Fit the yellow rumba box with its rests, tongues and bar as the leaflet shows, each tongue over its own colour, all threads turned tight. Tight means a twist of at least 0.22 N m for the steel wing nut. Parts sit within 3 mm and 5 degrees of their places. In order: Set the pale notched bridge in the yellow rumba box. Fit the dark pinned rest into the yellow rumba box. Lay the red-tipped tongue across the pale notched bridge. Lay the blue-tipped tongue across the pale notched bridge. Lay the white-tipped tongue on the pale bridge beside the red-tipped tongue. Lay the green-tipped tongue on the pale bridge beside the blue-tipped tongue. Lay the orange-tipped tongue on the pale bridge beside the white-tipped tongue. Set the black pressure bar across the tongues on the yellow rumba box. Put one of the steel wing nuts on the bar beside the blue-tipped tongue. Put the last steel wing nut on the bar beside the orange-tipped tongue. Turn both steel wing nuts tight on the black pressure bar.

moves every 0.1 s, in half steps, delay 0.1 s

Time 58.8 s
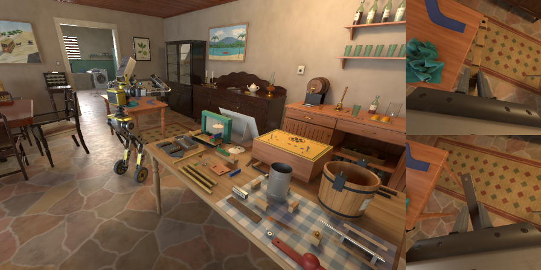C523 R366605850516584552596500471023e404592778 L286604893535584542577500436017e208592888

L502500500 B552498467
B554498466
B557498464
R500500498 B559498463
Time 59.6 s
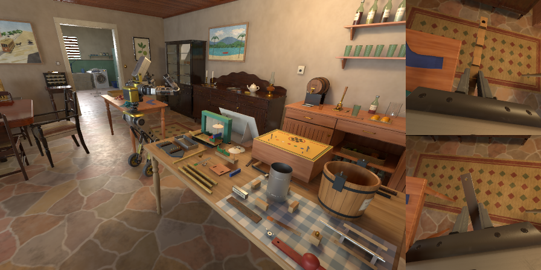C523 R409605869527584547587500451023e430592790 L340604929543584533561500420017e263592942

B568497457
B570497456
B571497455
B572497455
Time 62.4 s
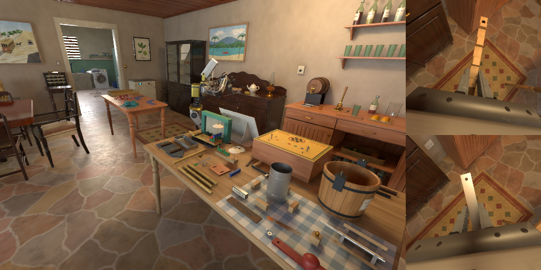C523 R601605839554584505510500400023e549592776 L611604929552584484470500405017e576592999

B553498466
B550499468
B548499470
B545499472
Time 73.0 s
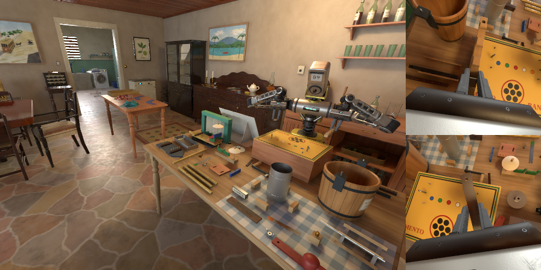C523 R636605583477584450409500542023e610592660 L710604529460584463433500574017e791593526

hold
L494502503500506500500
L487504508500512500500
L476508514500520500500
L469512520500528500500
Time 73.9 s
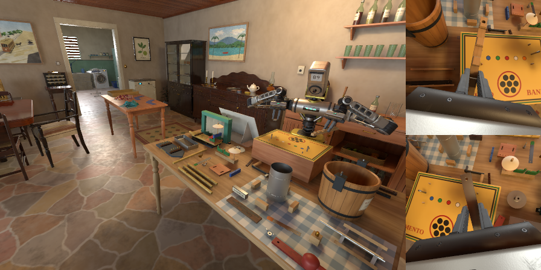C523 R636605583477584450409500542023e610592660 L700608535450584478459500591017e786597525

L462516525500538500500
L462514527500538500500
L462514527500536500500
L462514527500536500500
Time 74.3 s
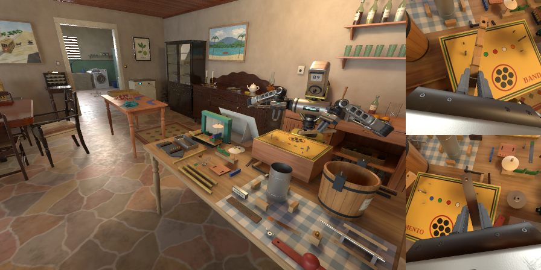C523 R636605583477584450409500542023e610592660 L691612541446584493487500599017e781600525

L462516525500536500500
L464516525500536502500
L464516527500536502500
L464514527500536500500
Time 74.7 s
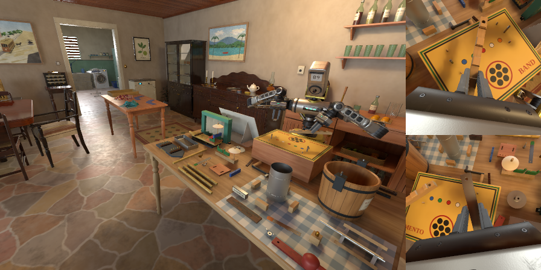C523 R636605583477584450409500542023e610592660 L683615547446584508514500599017e774603525

L464516527500536500500
L466516524500536500500
L466514524500536500500
L466514524498538500500
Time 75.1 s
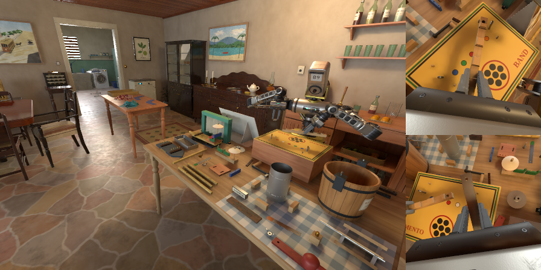C523 R636605583477584450409500542023e610592660 L675619552450584522541500591017e764605526

L466516526498538500500
L466516526500536500500
L466520524500534502500
L467528522500534502500
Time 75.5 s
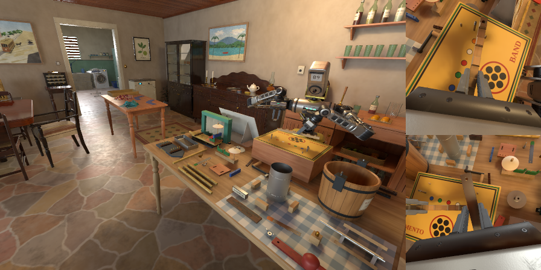C523 R636605583477584450409500542023e610592660 L668622558458584535565500576017e754607528

L479544516500524500500
L487554508500514500500
L494550503500506500500
L498536500
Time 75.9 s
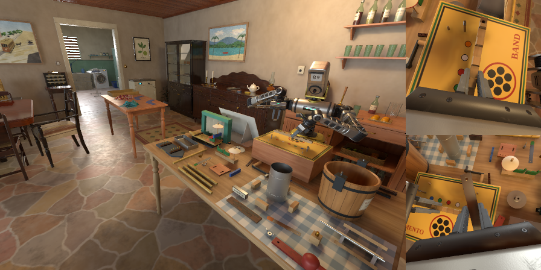C523 R636605583477584450409500542023e610592660 L663632561464584541576500565017e750611530

L500518500
L502506500
hold
hold
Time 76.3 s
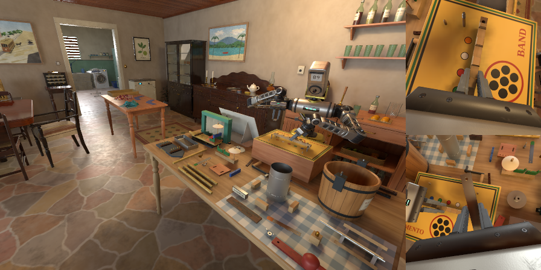C523 R636605583477584450409500542023e610592660 L664636561465584541576500565017e751613530

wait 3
L504502497
L507504495502502500500
L506510497
L502514500
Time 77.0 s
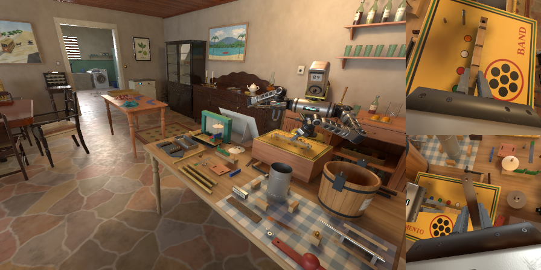C523 R636605583477584450409500542023e610592660 L664637560465584542577499564017e752613530

L500518500
L500518500
L502512500
hold
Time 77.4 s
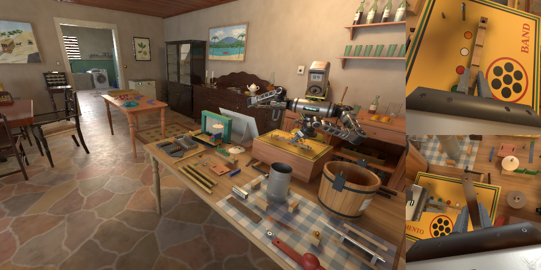C523 R636605583477584450409500542023e610592660 L664640560465584542576500565017e753615531

hold
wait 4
L500500502500500500514
hold
hold
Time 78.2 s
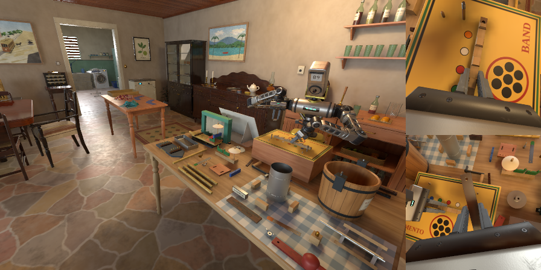C523 R636605583477584450409500542023e610592660 L665640560465584542576500565031e753615531

L500500500
L500492500
L500478498
L505466495500492500500
L518462489500480500500
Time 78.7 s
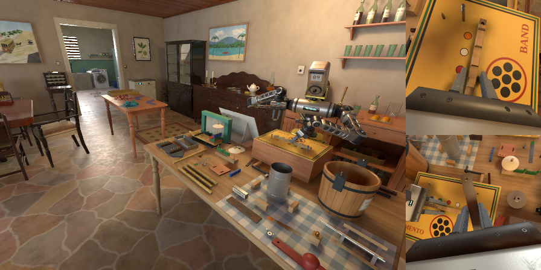C523 R636605583477584450409500542023e610592660 L665637560465584542576500565031e753613530

L527470481500470500500
L530482476498464500500
L532492476500462498505
L533494478500462498500
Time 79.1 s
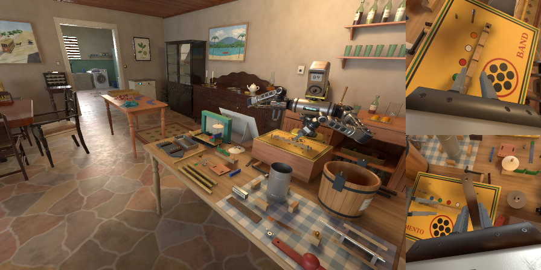C523 R636605583477584450409500542023e610592660 L671631556456584532559500581031e763611527

L533496478500462500500
L532496476500464500500
L534494474500464498500
L534494474500462498500
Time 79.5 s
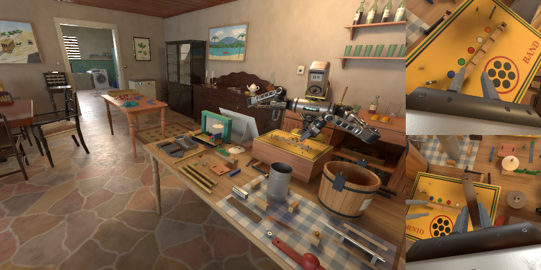C523 R636605583477584450409500542023e610592660 L678630551449584518534500594036e772610526

L532496474500462498500
L530496472500462498500
L529496470500462498500
L529496468500464498500
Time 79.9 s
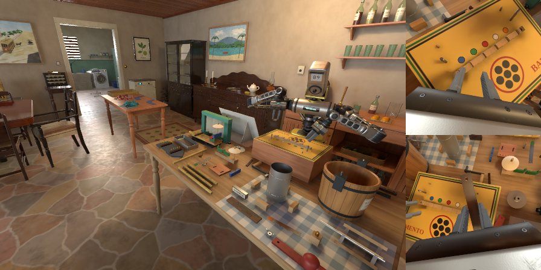C523 R636605583477584450409500542023e610592660 L684629545447585503505500600036e780609526

L528498466500464500500
L526498465500462500500
L523498461500462498500
L523498459500462498500
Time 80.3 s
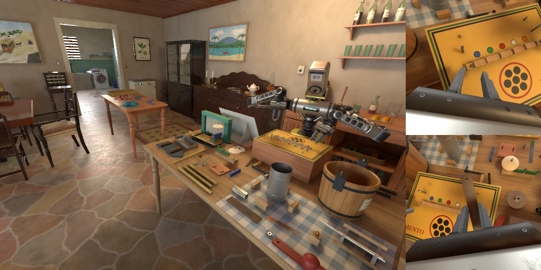C523 R636605583477584450409500542023e610592660 L691629537449585488477500597036e784607526

L523500459500462498500
L523500459500464498500
L525500461502464500500
L528500466502462500500
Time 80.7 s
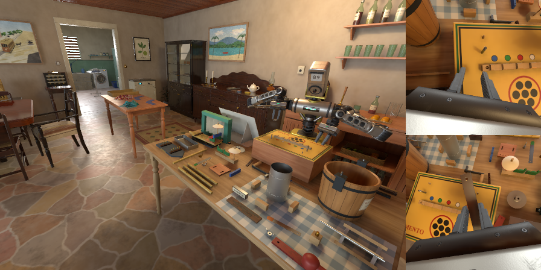C523 R636605583477584450409500542023e610592660 L696629528455586475451500587036e787607527

L534500474500462498500
L538500477500462498500
L543500482500462500500
L548500487500464500500
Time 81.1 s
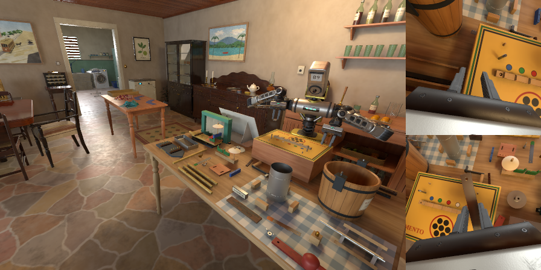C523 R636605583477584450409500542023e610592660 L703629522464586464428500569036e790606527

L552500493502464498500
L554502496502462498500
L556506496500462498500
L554510496500462500500
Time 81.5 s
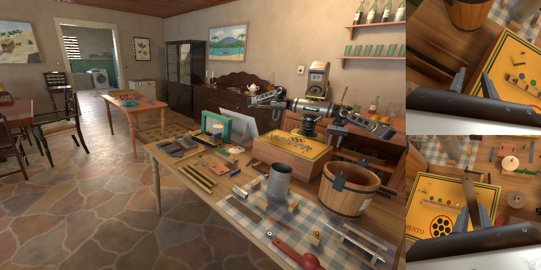C523 R636605583477584450409500542023e610592660 L715629521476586456412500547036e794605528

L552514495502462500500e523494506
L549516491502464500500e528484507
L549520489502464500500e524484508
L548524487502462500500e522494508
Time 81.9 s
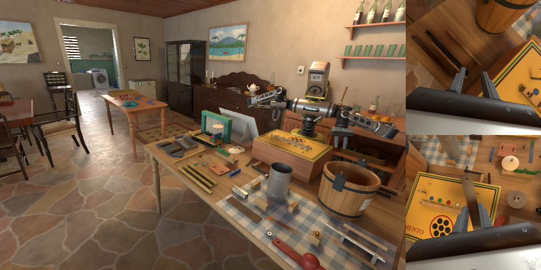C523 R636605583477584450409500542023e610593660 L726632519489587451402499520036e800603530

L547526488502462498500e518500507
L544528486502462498500e516506507
L544530484500462500500
L542534484500462500500
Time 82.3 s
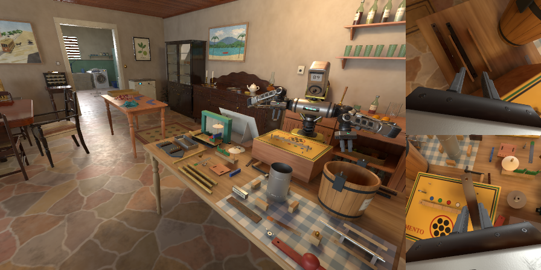C523 R636605583477584450409500542023e610592660 L736638516504587452400500491036e804604532

L540534485502464500500
L540534485502464500500
L542536482500462500500
L540536483500462500500
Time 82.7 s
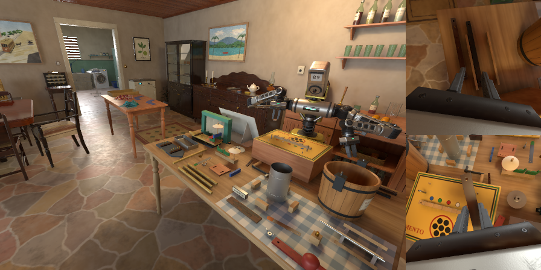C523 R636605583477584450409500542023e610592660 L745645513517588455407500464036e807606534

L538534485502464502500
L538534485500466502500
L530528486500472500500
L521518492500480500500
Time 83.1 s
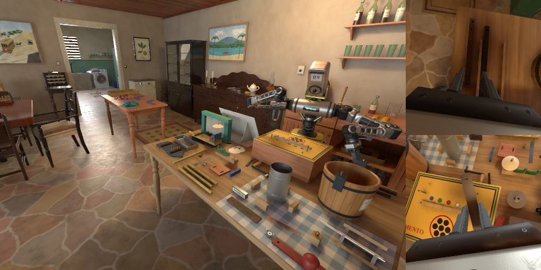C523 R636605583477584450409500542023e610592660 L753653509528588462420500440036e810607535

L511510496500488500500
hold
hold
hold
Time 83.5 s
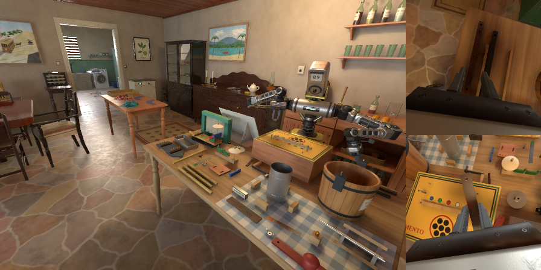C523 R636605583477584450409500542023e610592660 L755655508531588464424500435036e810607536

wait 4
L505510493
L513520483
L529538468
L537554459
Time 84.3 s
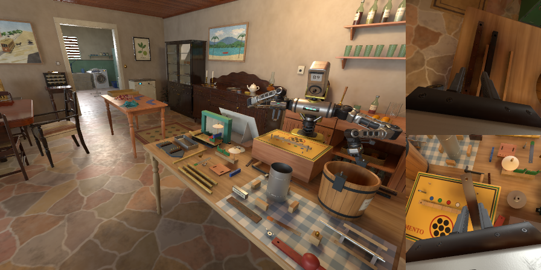C523 R636605583477584450409500542023e610592660 L757658506531588464424500435036e813607537

L542564454500502500500
L537566457
L525564471
L510558488
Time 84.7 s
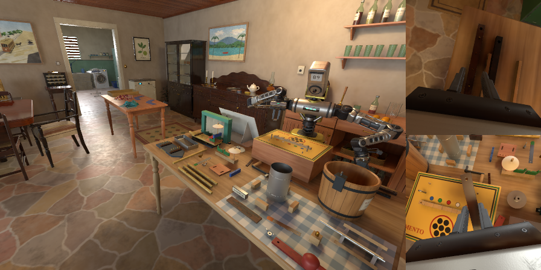C523 R636605583477584450409500542023e610592660 L766672496531588464424500435036e816609539

L502542498
L500526500
L500512500
hold
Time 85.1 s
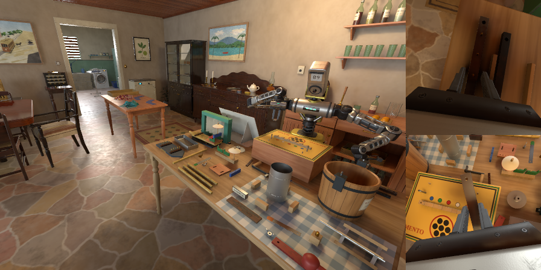C523 R636605583477584450409500542023e610592660 L766680496531588464424500435036e815611539

hold
L500498500500500500464
hold
hold
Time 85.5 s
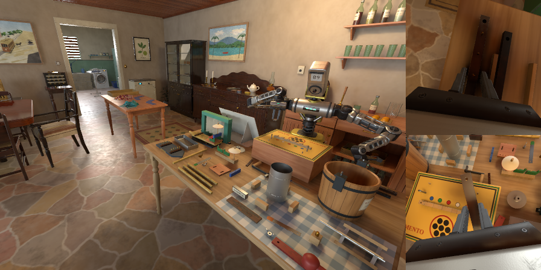C523 R636605583477584450409500542023e610592660 L766680496531588464424500435021e815611539

hold
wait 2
L500484500
L498464500500502500500
L491438504500508500500
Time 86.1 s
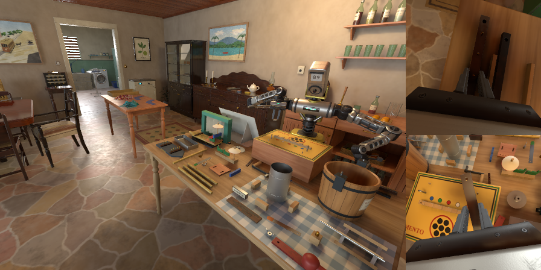C523 R636605583477584450409500542023e610592660 L766677496530588464423500436021e815610539

L479416508500514500500
L465412510502524500500e501472494
L453420512502534500500
L448426515500538500500
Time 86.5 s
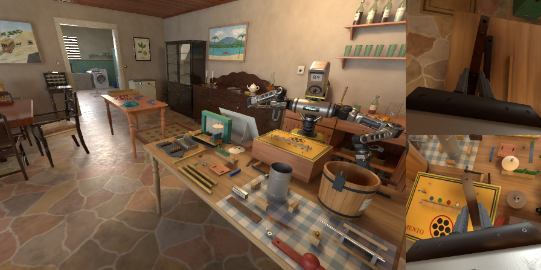C523 R636605583477584450409500542023e610593660 L759659498523588460413500450021e816604538

L446428518500538500500
L446426516500538500500
L444426516500538500500
L444428518500536500500
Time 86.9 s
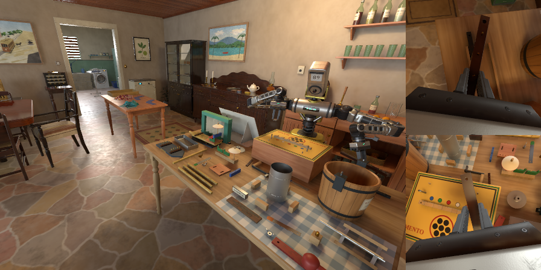C523 R636605583477584450409500542023e610593660 L747643501511588455403500477021e813602536

L446430518500536500500
L446434518500538500500
L446440518500538500500
L446448518500538500500
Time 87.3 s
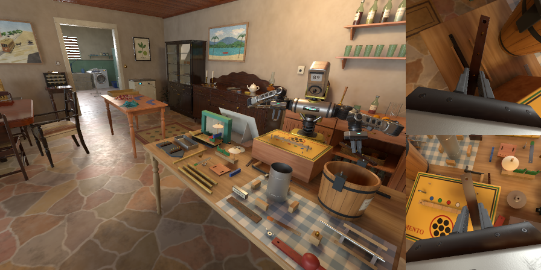C523 R636605583477584450409500542023e610593660 L736628506498588453400500506021e806600532

L446456518500538502500
L446464518500538502500
L447472520500538500500
L445478520500538500500e474488489
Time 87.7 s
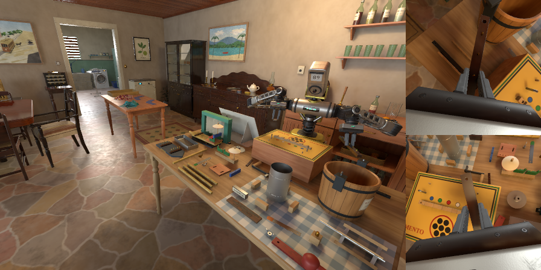C523 R636605583477584450409500542023e610593660 L724620510484588456406500534021e799599529

L445482520500538500500e470490489
L447486520500536500500
L447490522500536502500
L447492522500538502500
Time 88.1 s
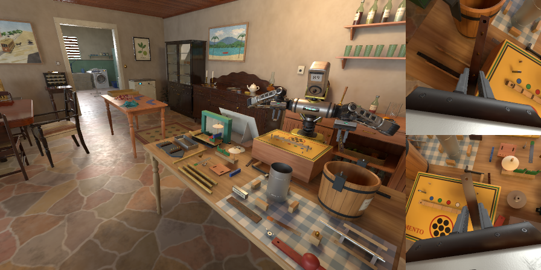C523 R636605583477584450409500542023e610593660 L712617514473589462419500559021e792598527

L449496521500538500500
L447498522500538500500
L447500522500538502500
L449500521500538502500
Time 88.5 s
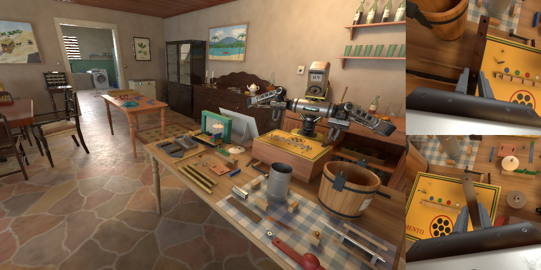C523 R636605583477584450409500542023e610593660 L700616519463589472440500580021e786598525

L449500521500538500500
L449500523500538500500
L449502523498538500500
L449502523498536502500
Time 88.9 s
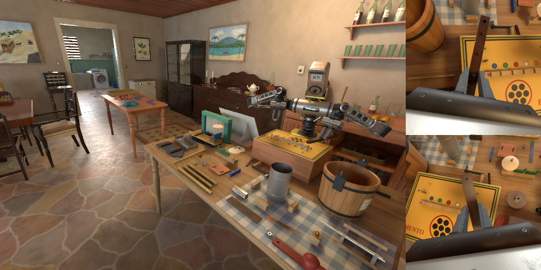C523 R636605583477584450409500542023e610593660 L689617524456588484465500594021e778599524

L449504523500536500500
L449504523500538500500
L449504523500538500500
L451504523500538500500
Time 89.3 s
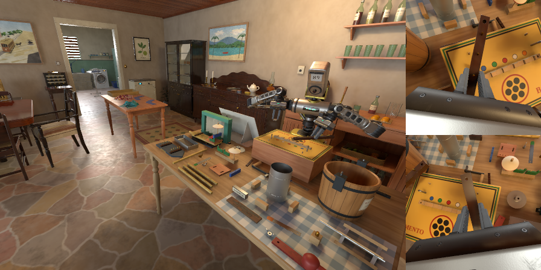C523 R636605583477584450409500542023e610593660 L678618529454588497493500600021e768600525

L451504523500538502500
L451506523500538502500
L451508523500538500500
L451508523500538500500
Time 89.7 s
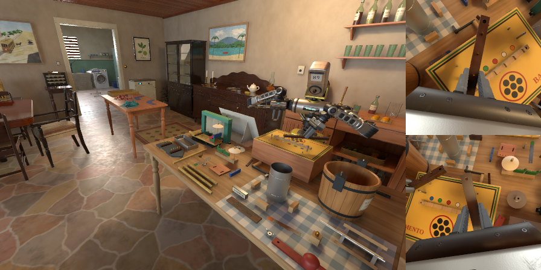C523 R636605583477584450409500542023e610593660 L667619534454588510522500598021e758601526

L453508523500538500500
L453510523500536500500
L453510523500536502500
L453510523498538502500
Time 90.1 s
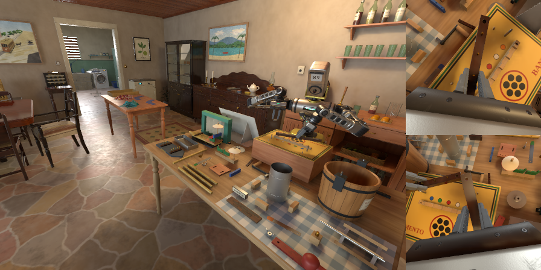C523 R636605583477584450409500542023e610593660 L657621539459588523548499588021e746600530

L453510523498538500500
L453514523500538500500
L457522520500536500500
L468540514500526500500
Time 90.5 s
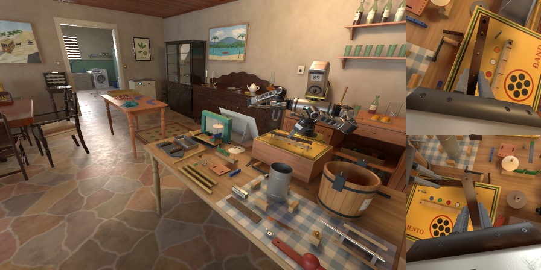C523 R636605583477584450409500542023e610593660 L647625544467588534571499570021e733598536

L479552510498516502500
L491552504498508502500
L498538500500502500500
L500520500
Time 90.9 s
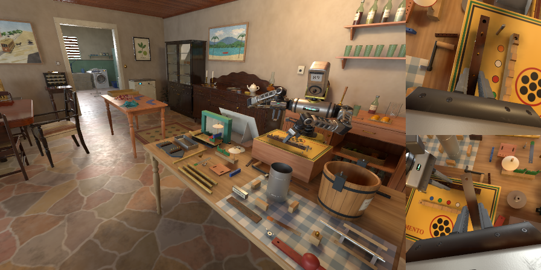C523 R636605582477584450409500542023e610593660 L644635545470588536576500565021e730602539

hold
hold
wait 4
L500504500
L500510500
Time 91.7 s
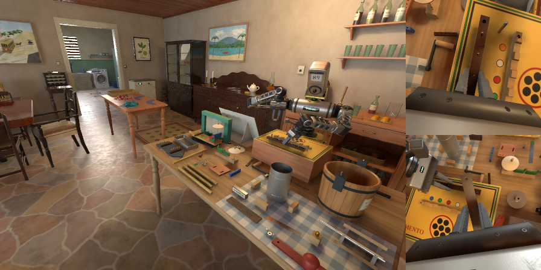C523 R636605583477584450409500542023e610593660 L644636545470588536576500565021e730603539

L500514500
L500514500
L500514500
L500516500
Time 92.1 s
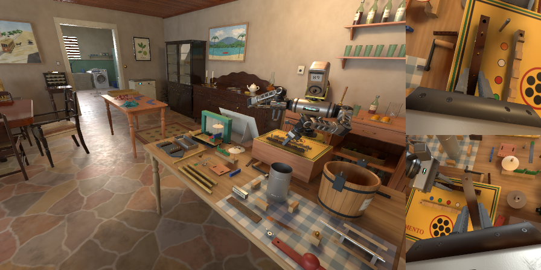C523 R636605583477584450409500542023e610593660 L644639545470588536576500565021e731605539

L500510500
hold
hold
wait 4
L500502500500500500514
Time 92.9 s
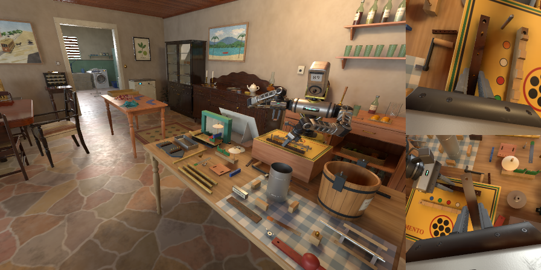C523 R636605583477584450409500542023e610593660 L644640545470588536576500565021e731605539

hold
hold
hold
L500490500
